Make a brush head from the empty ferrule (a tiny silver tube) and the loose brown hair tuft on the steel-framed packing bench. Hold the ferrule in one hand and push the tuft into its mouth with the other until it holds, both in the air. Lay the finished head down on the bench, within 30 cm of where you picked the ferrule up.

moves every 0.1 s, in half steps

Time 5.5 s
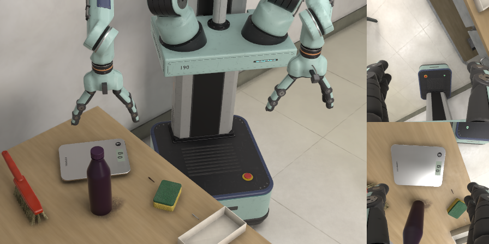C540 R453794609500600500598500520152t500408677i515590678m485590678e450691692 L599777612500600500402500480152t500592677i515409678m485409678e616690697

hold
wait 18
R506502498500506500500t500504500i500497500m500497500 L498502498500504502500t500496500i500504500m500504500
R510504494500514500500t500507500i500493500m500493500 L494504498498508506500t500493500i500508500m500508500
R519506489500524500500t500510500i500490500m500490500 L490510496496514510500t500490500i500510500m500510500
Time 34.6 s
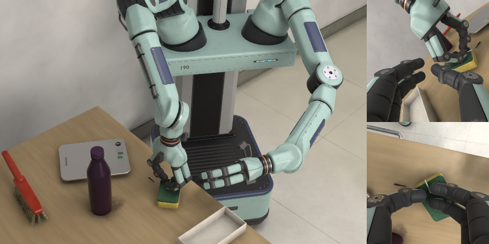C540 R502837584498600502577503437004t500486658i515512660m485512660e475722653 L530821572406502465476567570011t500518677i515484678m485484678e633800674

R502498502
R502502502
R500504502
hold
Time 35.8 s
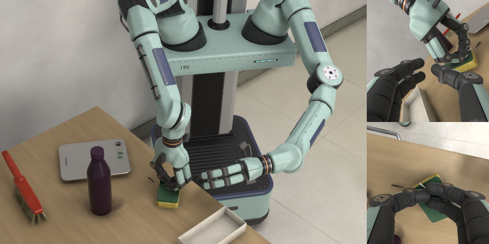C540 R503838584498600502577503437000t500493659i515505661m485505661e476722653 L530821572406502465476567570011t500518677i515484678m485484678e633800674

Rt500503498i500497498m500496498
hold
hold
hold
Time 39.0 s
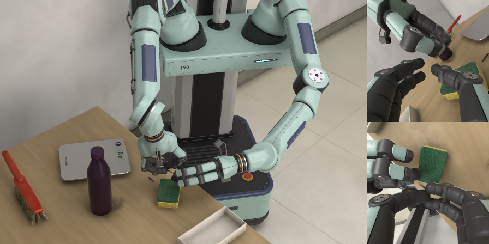C540 R500820583519595524402521498000t500493659i515505660m485504660e483725650 L510821573406501465475568569011t500518677i515484678m485484678e621802672

R496494500 L490500508
L496500504
hold
hold
L500498502506500494500
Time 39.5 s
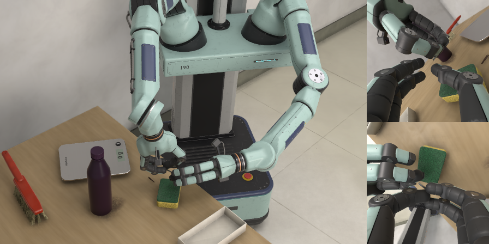C540 R499820583519595524402520499000t500493659i515505660m485504660e483725650 L509821574406501465475568569011t500518677i515484678m485484678e621802672

L498496504515502489500
L496494506523502481500
L492494510529502475500
L492494510533500471500
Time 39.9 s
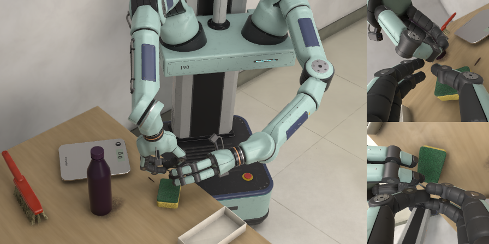C540 R499820583519595524402520499000t500493659i515505660m485504660e483725650 L508821575407518468484559579011t500518677i515484678m485484678e624789668

L492494508533498471500e483384477
L494494506525498477500e479412485
L496496506517498483500
Rt500499500i500502500m500503500 L494500506
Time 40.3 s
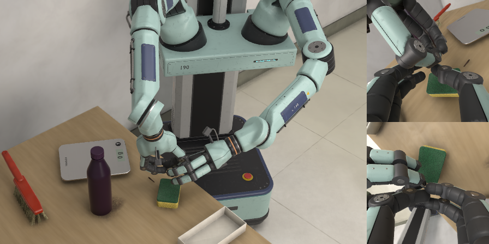C540 R499820583519595524402520499000t500493659i515505660m485504660e483725650 L507821577412538472491546588011t500518677i515484678m485484678e621770665

L492498508
Rt500503498i500497498m500497498 L494500506
Rt500501499i500500499m500500499 L498498502
Rt500501499i500499499m500499499
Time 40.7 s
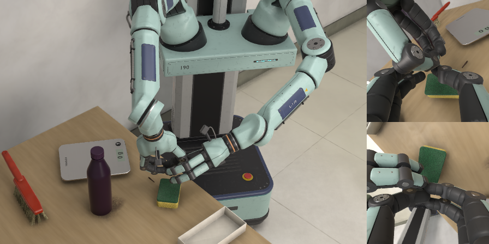C540 R499820583519595524402520499000t500493658i515505660m485505660e483725650 L506820578413539472491545589011t500518677i515484678m485484678e620768664

Rt500503499i500497499m500496499
hold
Lt500497500i500503500m500504500
Lt500495500i500505500m500505500
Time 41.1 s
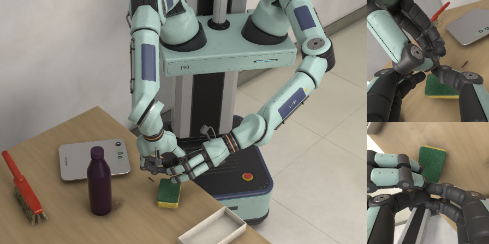C540 R499820583519595524402520499000t500493659i515505660m485504660e483725650 L506820578413539472492545589010t500517677i515484678m485484678e620768664

Rt500499500i500501500m500502500 Lt500495500m500505500
Lt500495500i500505500m500506500
Rt500503498i500497498m500497498 Lt500495500i500505500m500505500
Rt500501499i500500499m500500499 Lt500499500i500501500m500501500
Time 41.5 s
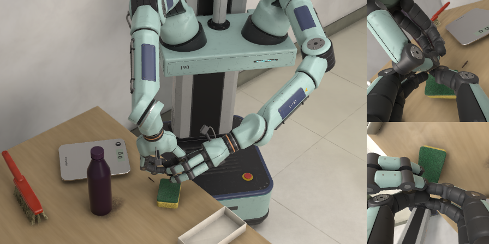C540 R499820583519595524402520499000t500492659i515506660m485506660e483725650 L506820578413539472492545589000t500511677i515490678m485491678e620768664

Rt500504498i500497499m500495498 Lt500495498i500504498m500504498
Lt500491496i500507497m500507497
Lt500494497i500505498m500505498
Li500505498
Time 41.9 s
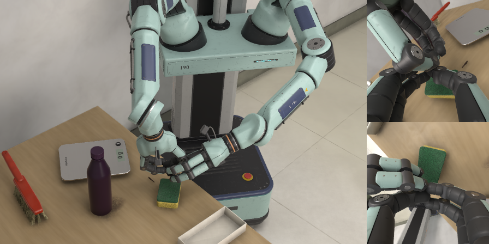C540 R499820583519595524402520499000t500493659i515506660m485504660e483725650 L506820578413539472492545589000t500507675i515492677m485494677e620768664

Lt500499500i500503500m500501500
L500500500
Li500502499
L502500500t500497499i500503498m500502499
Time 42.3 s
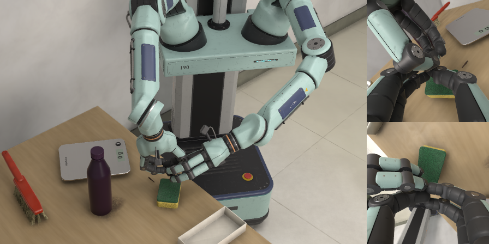C540 R499820583519595524402520499000t500493659i515506660m485504660e483725650 L506820578413539472492545589000t500508676i515493678m485494677e620768664

Lm500503499
L502500498i500503499
hold
hold
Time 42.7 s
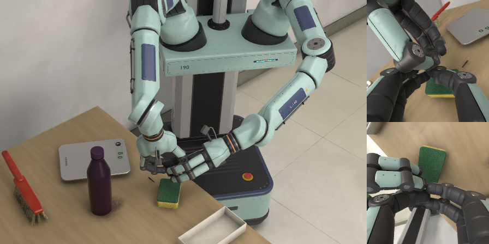C540 R499820583519595524402520499000t500493659i515506660m485504660e483725650 L506820578413539472492545589000t500507676i515494677m485494677e620769664

hold
Lt500499500i500501500m500501500
Lt500499500i500499500m500499500
Lt500501500
Li500499500
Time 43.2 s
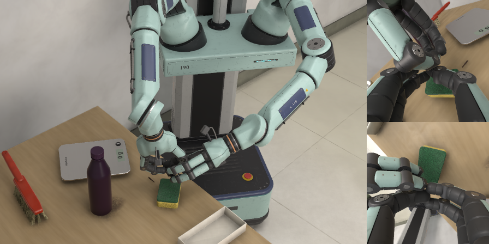C540 R499820583519595524402520499000t500493659i515506660m485504660e483725650 L506820578413539472492545589000t500508676i515493677m485494678e620769664

Lt500502500i500498500m500499500
Lt500502500m500498500
Lt500506500i500494500m500494500
Lt500509500i500492500m500492500
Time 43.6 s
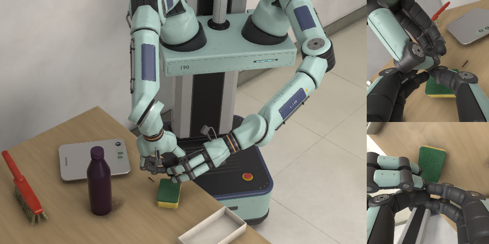C540 R499820583519595524402520499000t500493659i515505660m485504660e483725650 L506820578413539472492545589000t500510676i515491677m485492677e620769664

Ri500497498 Lt500509500
Lt500505501i500496501
Lt500501501
hold
hold
Lt500499500
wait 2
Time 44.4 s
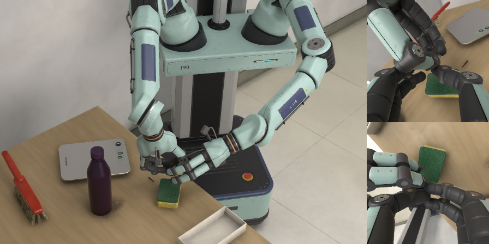C540 R499820583519595524402520499000t500493659i515505660m485504660e483725650 L506820578413539472492545589010t500517677i515484678m485485678e620769664

L510498494
L520498491
L529498489500500496500
L532500493498502492500
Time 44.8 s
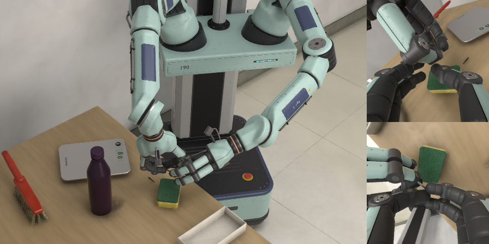C540 R499820583519595524402520499000t500493659i515505660m485504660e483725650 L510820576413540472492545589010t500517677i515484678m485485678e621768665

L540498506497506482500
L549498518493508472500
L554494538492512462500e527404513
L555498559490514454500
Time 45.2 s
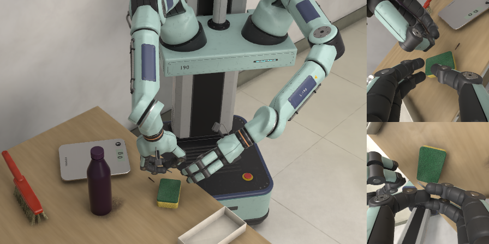C540 R499820583519595524402520499000t500493659i515505660m485504660e483725650 L518820578418551473502549587010t500517677i515484678m485485678e626755666

L555500575490518448500
L550500584493522444500
L546500590495524442500
L542500594497526442500
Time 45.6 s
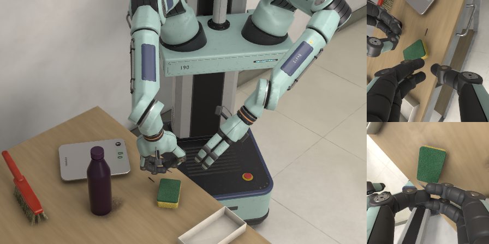C540 R499820583519595524402520499000t500493659i515505660m485504660e483725650 L531821596442579479536548580010t500517677i515484678m485485678e623727672

L538500596501528442500
L534500594503528444500
L528502587504528448500
L522502579506526454500
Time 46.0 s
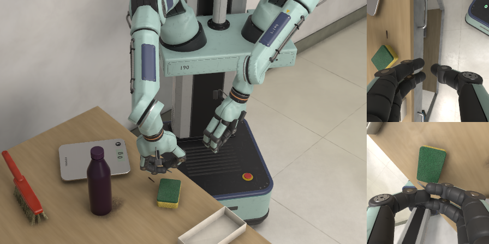C540 R499820583519595524402520499000t500493659i515505660m485504660e483725650 L540822615472595487566529570010t500517677i515484678m485485678e609708681

L519502567508522462500
L514502555507518470500
L510502541507514476500
L505502528505510484500
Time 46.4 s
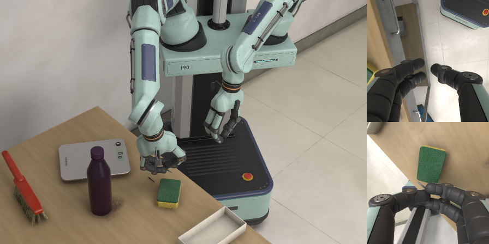C540 R499820583519595524402520499000t500493659i515505660m485504660e483725650 L544822627492599493579510561010t500517677i515484678m485485678e600703685

L501502516502504490500
hold
hold
hold
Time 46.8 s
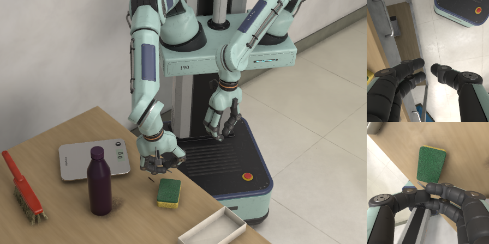C540 R499820583519595524402520499000t500493659i515505660m485504660e483725650 L545823629496600494580506560010t500517677i515484678m485485678e598702686

Lm500499501
Lt500509503i500491503m500490503
Lt500528507i500468507m500471506
Lt500557505i500453506m500450507
Lt500564497i500440498m500447501
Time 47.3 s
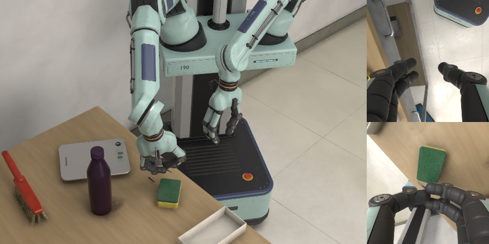C540 R499820583519595524402520499000t500493659i515505660m485504660e483725650 L544823629496600494580506560061t500543684i515458685m485460684e598702686

Lt500549493i500457495m500458496
Lt500524494i500469493m500469492
Lt500509497
Lt500504499
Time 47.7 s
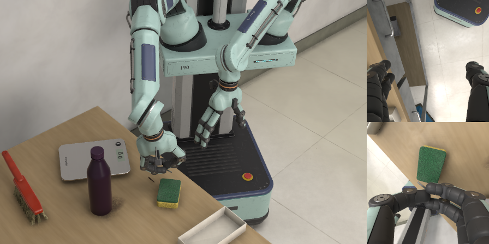C540 R499820583519595524402520499000t500493659i515505660m485504660e483725650 L544823629496600494580506560152t500590677i515412679m485413679e598702686

Lt500500499i500499499m500499499
R500500506500502500500 Lt500496500i500504500m500505500
R497502512500504500500 Lt500492500i500508500m500509500
R495504522500510504500e485474513 Lt500490500i500510500m500510500
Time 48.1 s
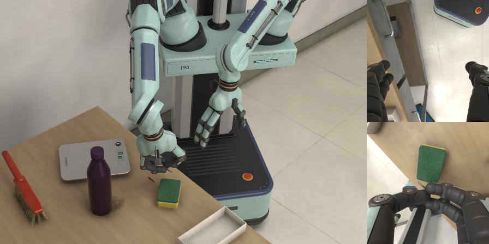C540 R499820584520595524402520500000t500493659i515505660m485504660e483723651 L544823629496600494580506560152t500589677i515413679m485414679e598702685

R493506528500518508500 Lt500489499i500510499m500510499
R492508536499528512500 Lt500491499i500510499m500510499
R492512544499536514500 Lt500493499i500510499m500511499
R492514550497540514500 Lt500494500i500511500m500511500
